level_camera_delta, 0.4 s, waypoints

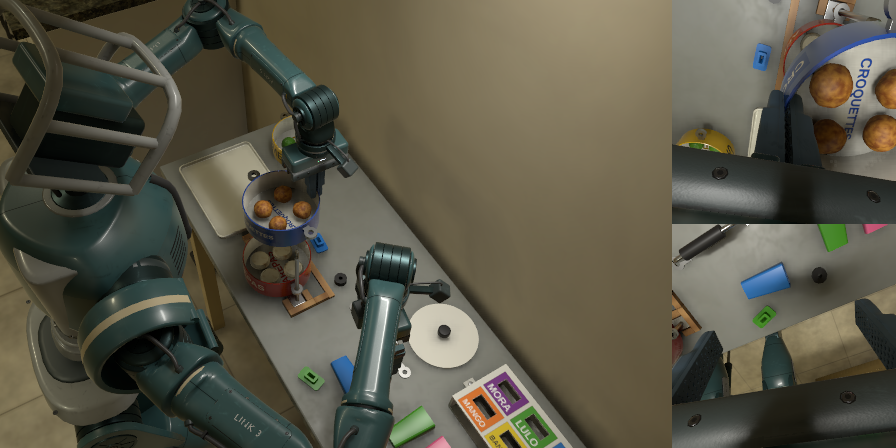R 107 968 502, 1 100 0, 33 0 -94, 110. L -1 958 803, 0 100 0, -88 0 -48, 2. Base. Camera 1214, 3 80 60, 100 -4 0

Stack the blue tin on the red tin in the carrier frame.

R500500500 L491538504499518501498
